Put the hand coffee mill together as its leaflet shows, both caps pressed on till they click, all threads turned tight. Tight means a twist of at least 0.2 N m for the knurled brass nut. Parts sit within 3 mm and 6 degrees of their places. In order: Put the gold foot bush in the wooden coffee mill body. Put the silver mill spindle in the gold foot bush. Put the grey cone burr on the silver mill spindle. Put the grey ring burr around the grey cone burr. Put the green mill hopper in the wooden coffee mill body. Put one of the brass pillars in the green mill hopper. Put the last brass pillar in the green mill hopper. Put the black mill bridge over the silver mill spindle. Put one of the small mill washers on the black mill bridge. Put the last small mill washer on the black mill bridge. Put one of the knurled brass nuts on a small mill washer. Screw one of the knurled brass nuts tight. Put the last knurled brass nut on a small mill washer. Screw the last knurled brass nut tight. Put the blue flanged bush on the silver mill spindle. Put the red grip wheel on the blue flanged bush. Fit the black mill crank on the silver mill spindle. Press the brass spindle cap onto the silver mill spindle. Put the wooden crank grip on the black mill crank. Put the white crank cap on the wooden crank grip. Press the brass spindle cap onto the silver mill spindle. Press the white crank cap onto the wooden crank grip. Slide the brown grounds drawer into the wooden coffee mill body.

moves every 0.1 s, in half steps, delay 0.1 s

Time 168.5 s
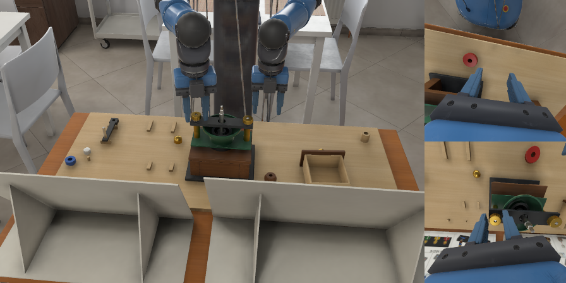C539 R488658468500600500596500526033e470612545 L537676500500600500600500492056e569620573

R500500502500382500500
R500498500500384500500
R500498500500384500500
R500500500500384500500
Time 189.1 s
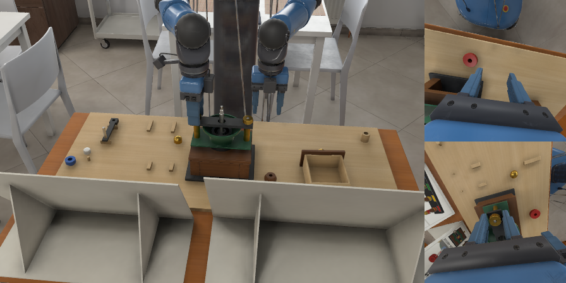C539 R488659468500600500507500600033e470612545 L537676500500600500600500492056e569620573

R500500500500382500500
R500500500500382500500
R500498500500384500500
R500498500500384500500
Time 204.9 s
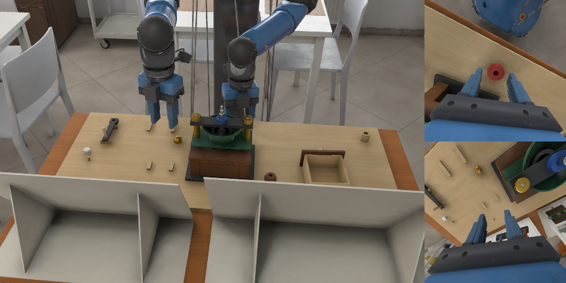C539 R467658463501600500590500457040e464610541 L518688501500600500598500518056e564620566

R412536566500484502500
R417536571500484500500 L500500500
R422538577500482500500
R427540580500482502500
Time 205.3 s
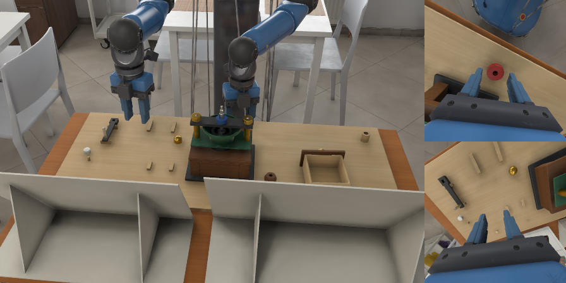C539 R448666478501600500595499469037e458616555 L518688501500600500598500518056e564620566

R431540583500482502500
R436542586500482502500
R440546588500484502500
R449548580500484500500
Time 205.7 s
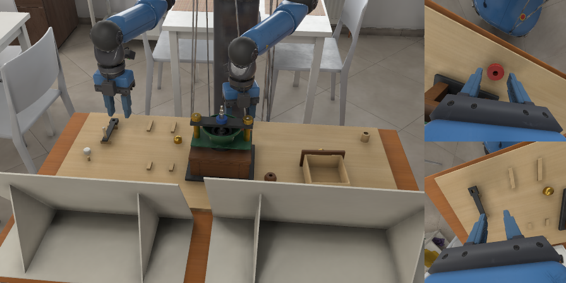C539 R432675497500600500598500483037e458620571 L518688502500600500598500518056e564620566

R458550570500486500500
R473548545500492502500
R487538521502496502500
R497520507
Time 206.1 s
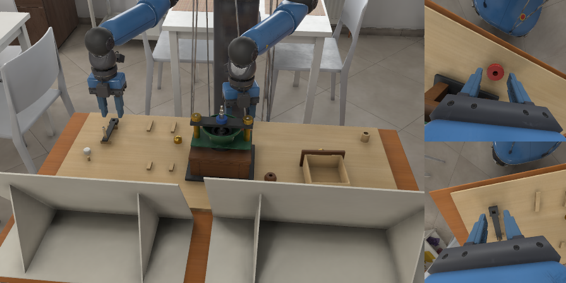C539 R425686509501600500600499491037e461620580 L518688502500600500598500518056e564620566

hold
R500500500
hold
L500502500
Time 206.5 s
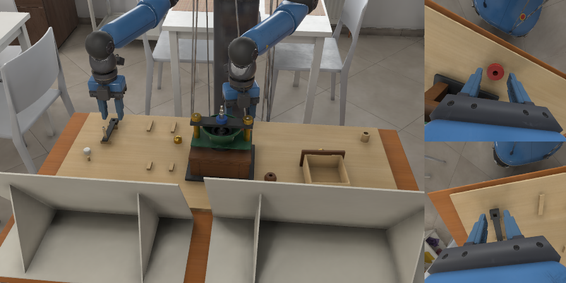C539 R424688510500600500600500492037e461620580 L518688501500600500598500518056e564620566

L500514500
L502528500
L502528500
L500520500498502500460
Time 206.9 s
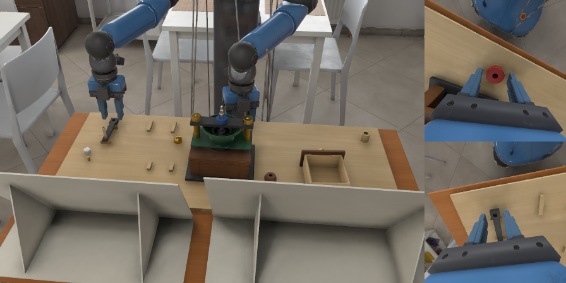C539 R424688510500600500600500491037e461620580 L518693501500600500598500518056e564620566

L500510500498502500460
L500504502500500500460
hold
L500500500500500500460
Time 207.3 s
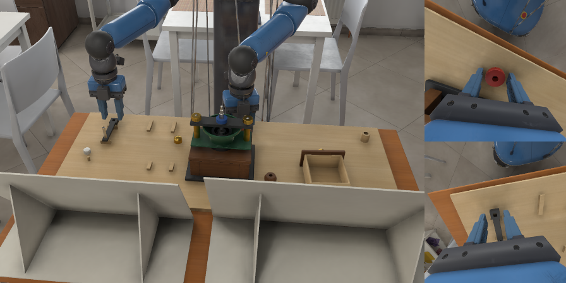C539 R424688510500600500600500491037e461620580 L518695501500600500599500517046e564620565

L500500500500500500460
L500496500500500500490
L500474498500500500490
L499448496498500500490
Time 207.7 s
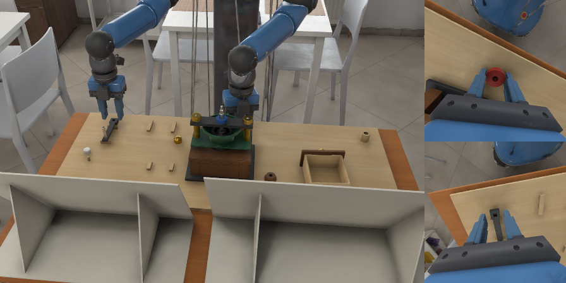C539 R424688510500600500600500491037e461620580 L518694501500600500599500517041e564620565

L496422487
L491406473496500503500
L487398462
L484398454498500500500
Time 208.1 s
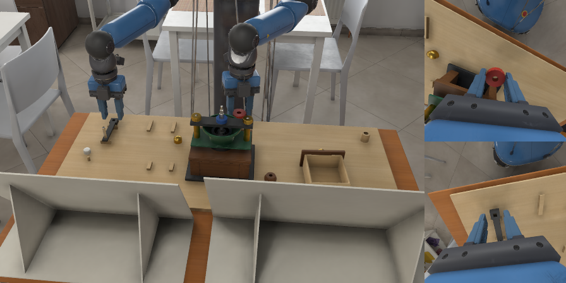C539 R424688510500600500600500491037e461620580 L517676497498600497599502517041e564620565

L480400445
L479406439
L474414432
L468424424502500500500
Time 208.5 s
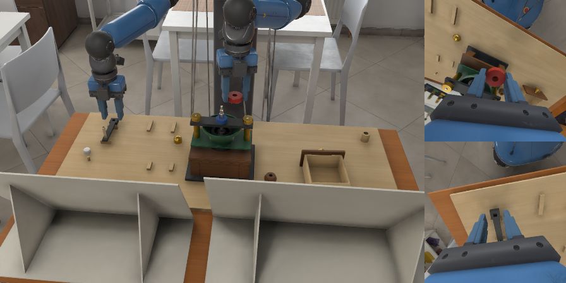C539 R424688510500600500600500491037e461620580 L512654485498600496599503517041e556618554

L468446422504500497500
L469468426504500497500
L477494449502500498500
L487512474502500500500
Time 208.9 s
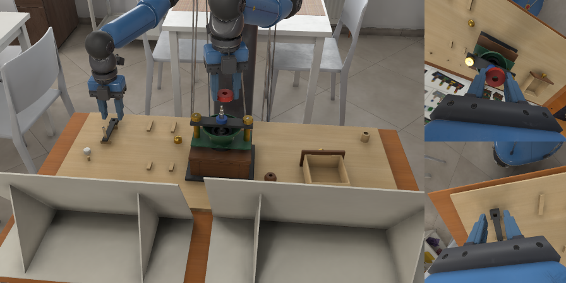C539 R424688510500600500600500491037e461620580 L505644468500600499599500517041e546609536

L495514493
hold
L500500502
hold
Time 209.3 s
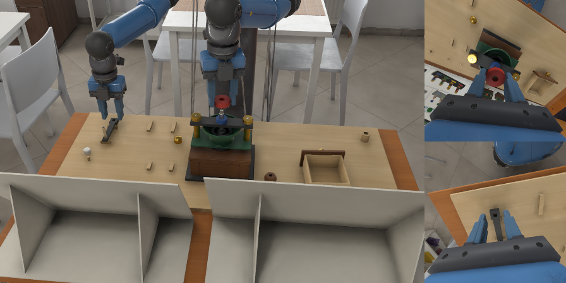C539 R424688510500600500600500491037e461620580 L504646466500600500599500517041e544607533

hold
L500502500
L500504502498500498500
L500506502
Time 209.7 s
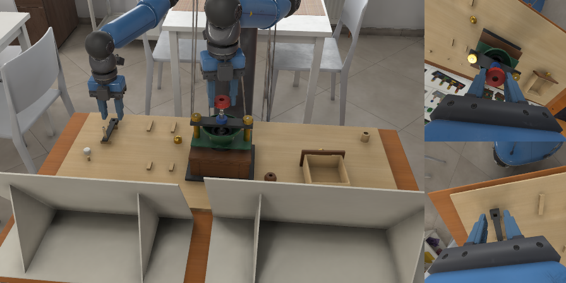C539 R424688510500600500600500491037e461620580 L504647466500600500599500517041e544607533

L500508502500500500500
L500510500
L500510500
L500510500
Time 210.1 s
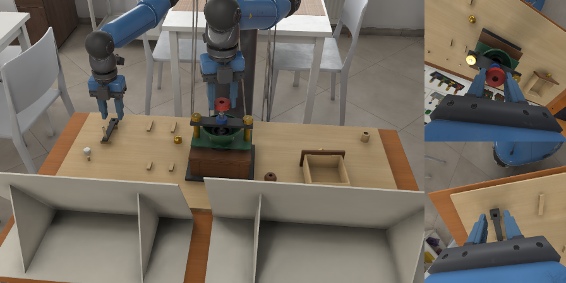C539 R424688510500600500600500491037e461620580 L504649467500600500599500517041e545608533

L500510500
L500510500
L500506500
hold
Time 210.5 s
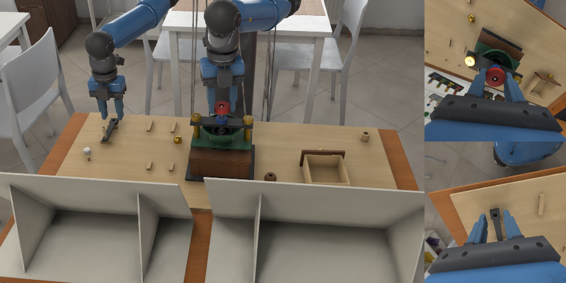C539 R424688510500600500600500491037e461620580 L504651466500600500599500517041e545608534

hold
R501512504498500500500 L500510500
R501522506 L500522500
R501524506 L500524502
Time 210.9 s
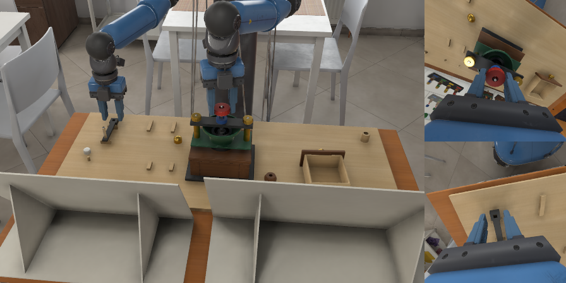C539 R424690510500600500600500491037e461620581 L504653466500600500599500517041e545608534

R500520502500500500463 L500522502500500500512
R500512500
L500504500
hold
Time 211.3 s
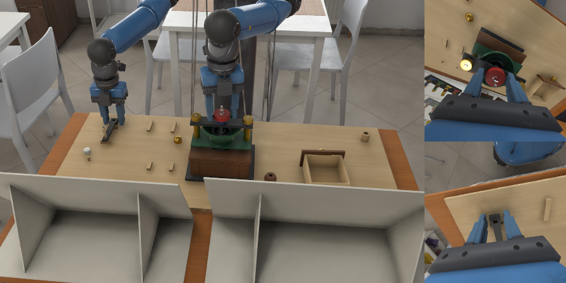C539 R424693511500600500600500491036e461620581 L504656467500600500599500517053e545609534

hold
hold
R502496502 L500496500
R504476499500504500500 L502480498
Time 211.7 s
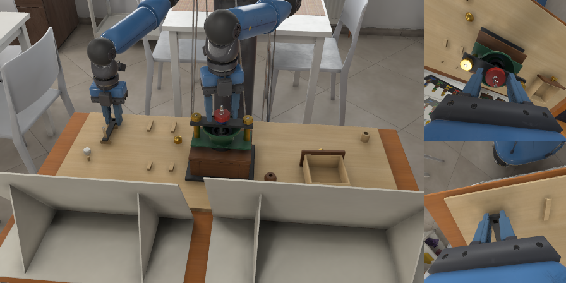C539 R424693511500600500600500491022e461620581 L504657466500600500599500517053e545609534

R509454494500510500500 L505464493
R531440482500522500500 L518466476500502500500
R555432468500532500500 L537478459500504500500
R574432457500540500500 L562498448500506500500
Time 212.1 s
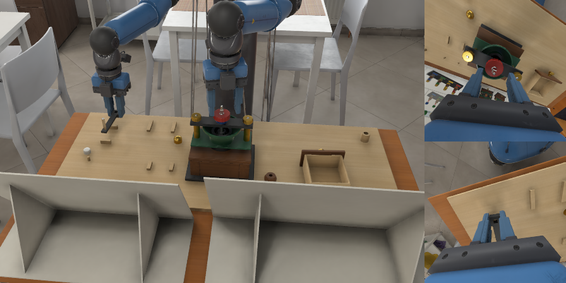C539 R429683508500600499598500479022e461620582 L507650463500600499599500516053e545607532

R587438450500548498500 L582520445500508500494
R592442447500552498500 L593536451500510500500
R594444445500554498500 L595544461500512500500
R594448447500556498500 L592552472500514500500
